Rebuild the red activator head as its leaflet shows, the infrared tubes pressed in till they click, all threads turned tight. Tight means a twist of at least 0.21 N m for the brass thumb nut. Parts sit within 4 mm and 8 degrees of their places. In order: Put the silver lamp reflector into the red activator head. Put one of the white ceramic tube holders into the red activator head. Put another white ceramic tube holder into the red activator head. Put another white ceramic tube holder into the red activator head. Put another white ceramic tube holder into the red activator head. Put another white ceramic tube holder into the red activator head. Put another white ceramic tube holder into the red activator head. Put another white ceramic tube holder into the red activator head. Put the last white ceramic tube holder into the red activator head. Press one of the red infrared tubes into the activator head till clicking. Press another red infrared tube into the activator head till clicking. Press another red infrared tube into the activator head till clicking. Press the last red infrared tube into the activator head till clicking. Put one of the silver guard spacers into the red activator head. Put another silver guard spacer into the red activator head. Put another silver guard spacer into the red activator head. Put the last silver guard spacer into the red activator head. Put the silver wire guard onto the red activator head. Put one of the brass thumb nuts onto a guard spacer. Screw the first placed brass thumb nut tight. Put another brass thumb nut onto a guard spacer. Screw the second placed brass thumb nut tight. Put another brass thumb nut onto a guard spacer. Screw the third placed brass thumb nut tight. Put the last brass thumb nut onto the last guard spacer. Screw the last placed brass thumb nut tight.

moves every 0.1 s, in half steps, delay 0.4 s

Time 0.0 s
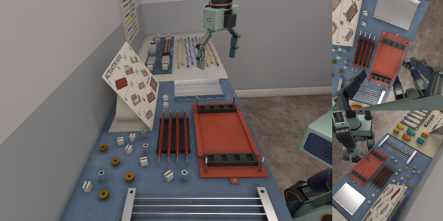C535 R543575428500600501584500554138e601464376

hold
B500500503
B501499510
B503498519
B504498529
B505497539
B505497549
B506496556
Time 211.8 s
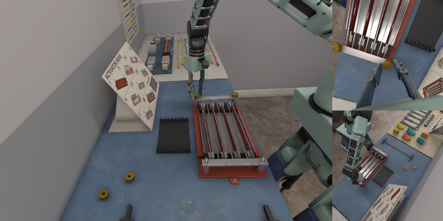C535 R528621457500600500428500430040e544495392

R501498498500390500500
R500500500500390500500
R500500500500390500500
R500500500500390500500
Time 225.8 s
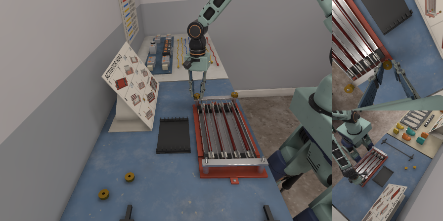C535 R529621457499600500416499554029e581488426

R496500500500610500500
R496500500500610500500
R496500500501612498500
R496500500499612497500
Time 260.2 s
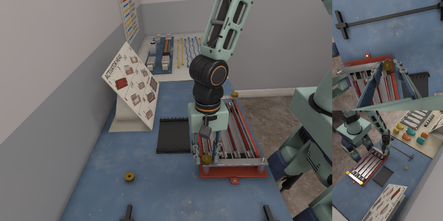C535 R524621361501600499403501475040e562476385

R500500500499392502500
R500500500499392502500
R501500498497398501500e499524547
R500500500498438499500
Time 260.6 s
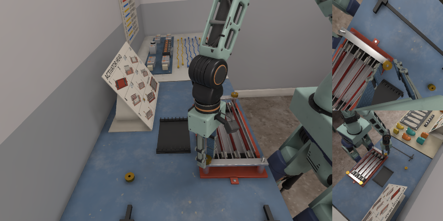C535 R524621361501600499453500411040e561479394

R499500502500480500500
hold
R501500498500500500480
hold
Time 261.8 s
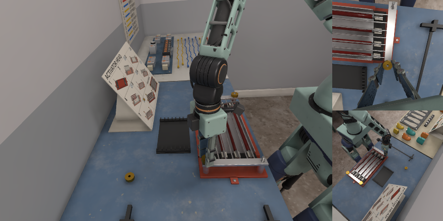C535 R524621362501600500531500405029e561483402

R500502500503610499500
R501500498503610499500
R501500498503610499500
R501500498503610499500
R501500498503610497500
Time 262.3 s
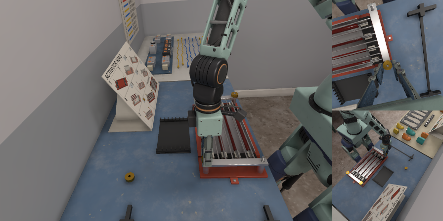C535 R524621362501600499477499403029e561480396

R501500498503610497500
R501500498503608497500
R499500497503608497500
R499500497501608496500
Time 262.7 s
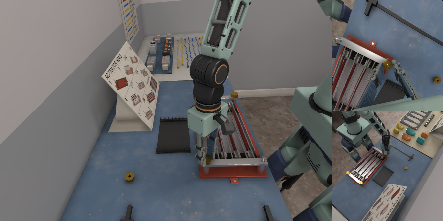C535 R524622362500600499412500452029e562476387

R499500497501610496500
R499500497501612496500
R499500497501610498500
R498500499501610498500
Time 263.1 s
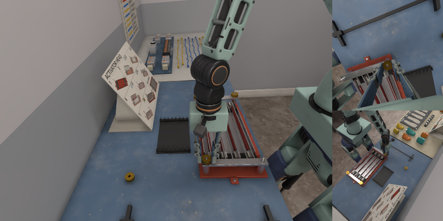C535 R524622362500600499402500521029e562475380

R498500499503610499500
R498500499503608499500
R498500499503610499500
R498500499503610499500
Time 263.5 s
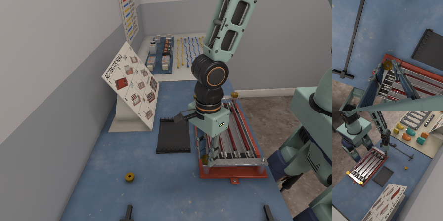C535 R524622362501600499451501587029e562473373

R498500499503610499500
R498500499503610499500
R498500499503610499500
R497500501503610497500
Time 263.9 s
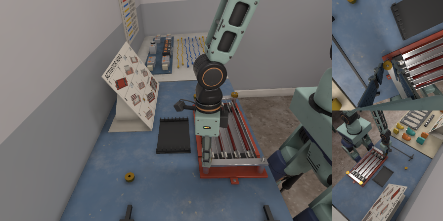C535 R524622361501600499541501591029e562473363

R497500501503608497500
R497498501503610497500
R497498501503610499500
R497498501503610499500
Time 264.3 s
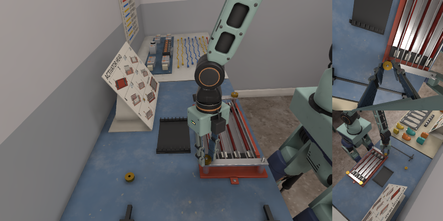C535 R524622361500600498595500532029e563473356

R497498501503610497500e502508462
R497498501503610497500
R497498501503608499500
R497498501503608499500
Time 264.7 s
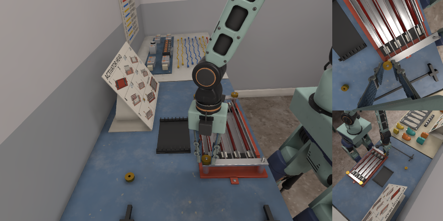C535 R524622361500600499592499460029e563474350

R498498499503610499500
R498498499503610499500
R498498499503600499500
R498498499503562499500
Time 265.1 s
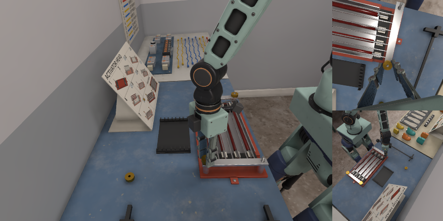C535 R524622361501600499523499403029e564477340

R498498499502524501500
hold
hold
R498498499500498500511
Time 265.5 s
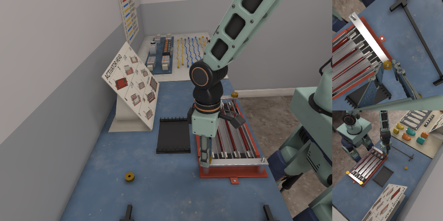C535 R524622362501600499456499410029e564480332

hold
hold
hold
R502500501500490500500
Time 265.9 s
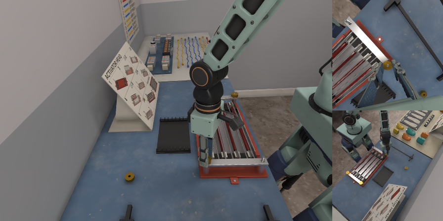C535 R524622362501600499454499411029e564480332

R502500501500452500500
R502500501500412500500
R500500500500394500500
R500500500499392502500
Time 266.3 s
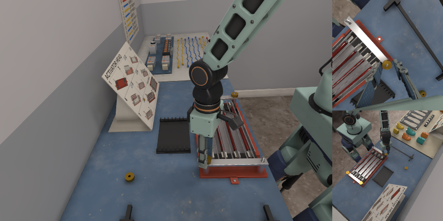C535 R524622361501600499456499410040e564480332

R500500500497390501500
R500500500498392499500
R500500500497390501500
R500500500497392501500
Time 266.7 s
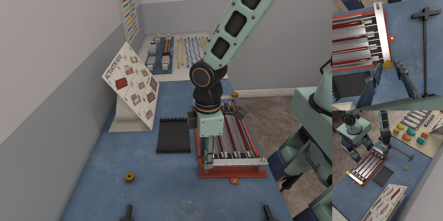C535 R524622361501600500528500404040e564477340

R500500500499390502500
R500498500499390502500
R502500501498392499500
R500500500498394499500
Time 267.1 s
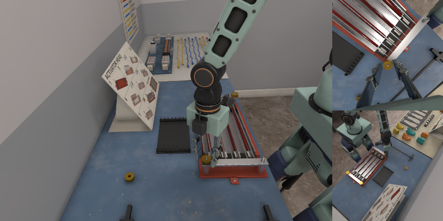C535 R524622361501600499585499447040e563475346

R498500499497390501500
R500500500497390501500
R502500501498392499500
R500500500500392500500
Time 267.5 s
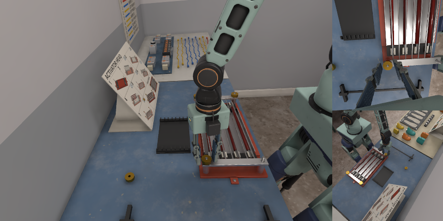C535 R524622361501600499593499537040e563473356

R500500500499392502500
R500500500497392501500
R500500500498390499500
R500500500498390499500
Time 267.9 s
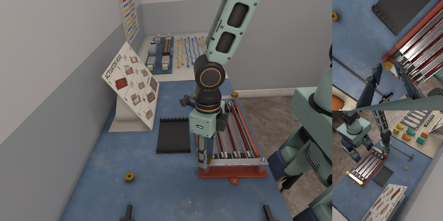C535 R524622361501600500535500594040e562473363

R501500498497392501500
R500500500497390501500
R500500500497392501500
R500500500497390501500
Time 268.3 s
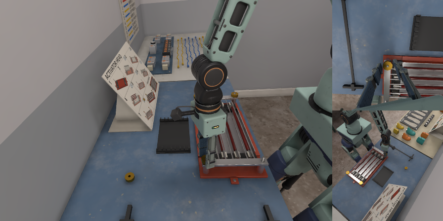C535 R524622361501600499464501593040e562473369

R502500501499392502500
R500500500499390502500
R500500500498392499500
R500500500498392499500
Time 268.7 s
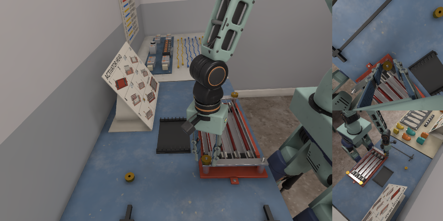C535 R524622361501600499407501536040e562474377

R500500500497390501500
R500500500497392501500
R500502500499390502500
R500502500497390501500
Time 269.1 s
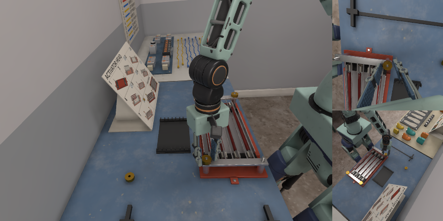C535 R524622361501600499410501456040e561476385

R500500500497392501500
R500500500497398501500
R500500500500438500500
R500500500500480500500
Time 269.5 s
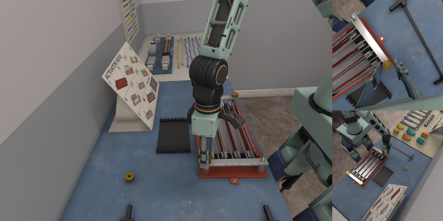C535 R524622361501600500472500404040e561479394

hold
R502500501500500500480
hold
R500500500
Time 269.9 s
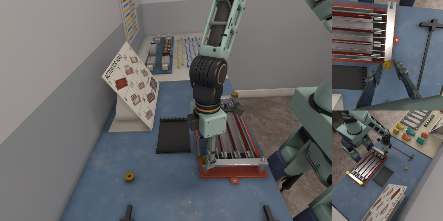C535 R524622361501600500531499405040e561483402

hold
hold
hold
hold
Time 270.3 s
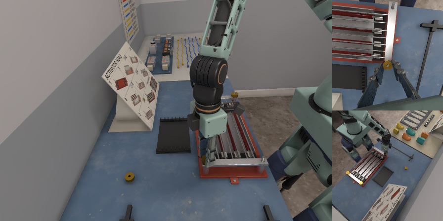C535 R524622362501600500531499405029e561483402

hold
R500500500500546500500
R500500500500590500500
R500500500501606498500e501484466
R501500498503606499500
R501500498503606499500
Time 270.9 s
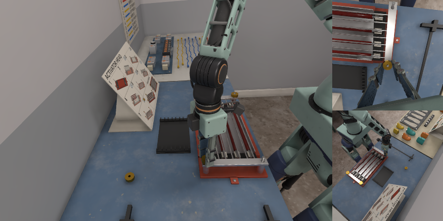C535 R524622362501600500518499402029e561482400

R501500498503608499500
R501500498503608497500
R501500498503604497500
R501500498503604497500
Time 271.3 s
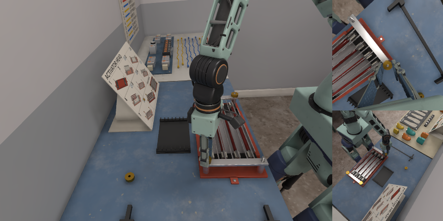C535 R524622362501600499442499418029e562478392

R499500497503606497500
R499500497503606497500
R498500499501606496500
R498500499501606498500
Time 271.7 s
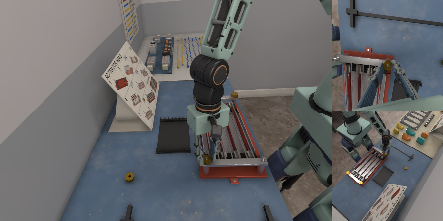C535 R524622362500600499401500486029e562475383

R498500499501606498500
R498500499501606498500
R498500499501608496500
R498500499501606496500
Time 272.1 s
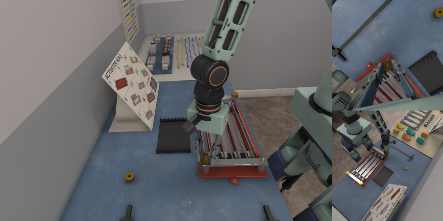C535 R524622362500600499416501554029e562474377

R498500499503606499500
R498500499503606499500
R498500499503606499500
R498498499503604499500
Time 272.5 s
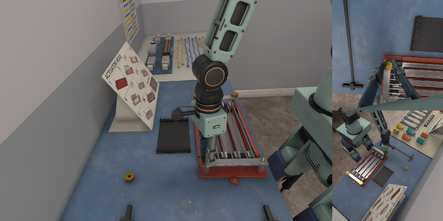C535 R524622362501600499491501600029e562473368

R498498499503604499500
R498498499503606499500
R498498499503606497500
R498498499503606497500
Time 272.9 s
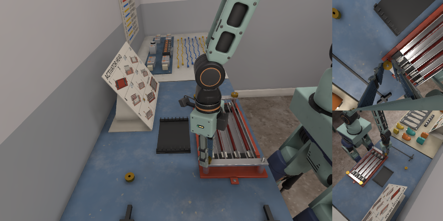C535 R524622362501600498565501576029e563473361

R498498499503606497500
R498498499503608499500
R498498499503598499500
R498498499503564499500
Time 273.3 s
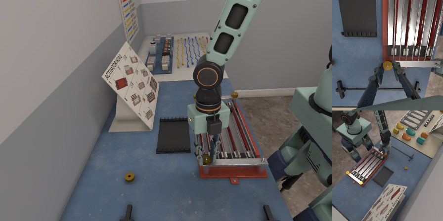C535 R524622361501600498600500505029e563474354

hold
R499500502500508500500
hold
hold
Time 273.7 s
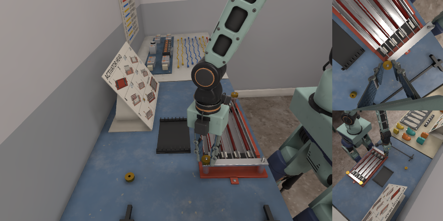C535 R524622361501600499584499446030e563475347

R499500502500502500510
hold
hold
hold
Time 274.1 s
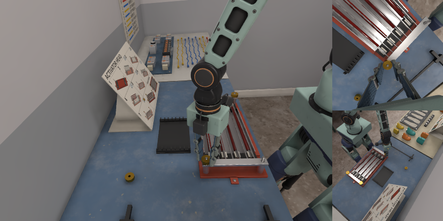C535 R524622361501600499581499442030e563475346

R501498498
R501490498
R500482500
R502470501
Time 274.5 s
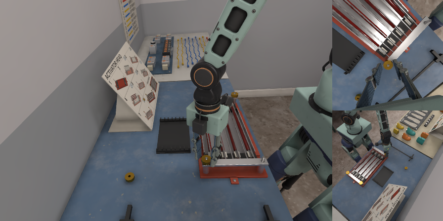C535 R524622362501600499581499441041e563475346

R502464501
R500468500
R500478500
R500488500
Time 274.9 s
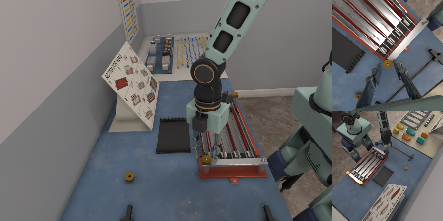C535 R524618361501600499581499441040e567473346

R500496500
hold
hold
hold
